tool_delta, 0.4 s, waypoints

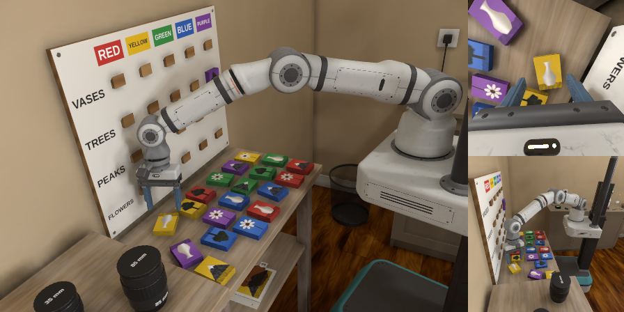R -252 597 849, -3 100 -7, -99 -2 13, 72. Camera 1436, -4 47 88, 100 9 0

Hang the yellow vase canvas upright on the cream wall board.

R504506513503499494500
